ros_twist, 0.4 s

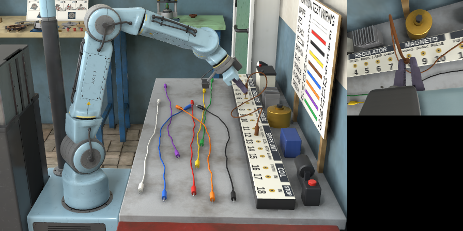R 568 139 105, 65 -1 -76, -1 -100 0, 10. Base. Camera 412 -1302 597, -5 92 -38, 100 4 -1

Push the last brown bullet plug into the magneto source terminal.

twist: {linear: {x: 0.035, y: -0.001, z: -0.061}, angular: {x: 0.00, y: 0.00, z: 0.01}}
gripper: {position: 0.000}
cmd_vel: {linear: {x: 0.000, y: 0.000}, angular: {z: 0.000}}
